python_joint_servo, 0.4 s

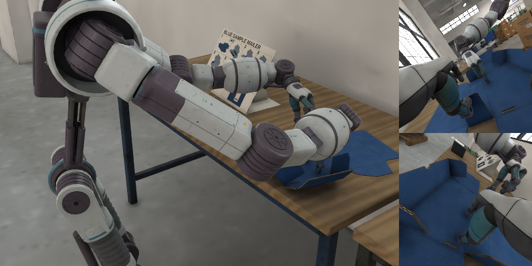R joints 63 27 -64 66 92 -65 -69, 731 -68 823, 1 1 -100, -4 100 1, 37, tips 23 19 153, 21 97 155, 8 54 93. L joints 54 18 -25 50 99 -79 -87, 790 94 895, 4 -53 -85, -6 84 -53, 32, tips 23 -22 139, 23 -96 141, 8 -54 93. Torso joints 556. Base. Camera -107 -1374 1741, 27 84 -47, 95 -31 -2
right.servo_j([1.100, 0.469, -1.123, 1.145, 1.614, -1.143, -1.199])
right.gripper.move(0.037)
right.move_thumb(0.023, 0.019, 0.153)
right.move_index(0.021, 0.097, 0.155)
right.move_middle(0.008, 0.054, 0.093)
left.servo_j([0.940, 0.313, -0.441, 0.878, 1.725, -1.382, -1.525])
left.gripper.move(0.032)
left.move_thumb(0.023, -0.022, 0.139)
left.move_index(0.023, -0.096, 0.141)
left.move_middle(0.008, -0.054, 0.093)
torso.move(0.556)
base.move(0.000, 0.000, 0.000)

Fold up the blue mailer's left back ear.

right.servo_j([1.093, 0.458, -1.129, 1.122, 1.606, -1.132, -1.211])
right.gripper.move(0.034)
right.move_thumb(0.023, 0.023, 0.153)
right.move_index(0.021, 0.100, 0.155)
left.servo_j([0.885, 0.319, -0.524, 1.054, 1.501, -1.121, -1.228])
left.gripper.move(0.034)
left.move_thumb(0.022, -0.021, 0.140)
torso.move(0.555)
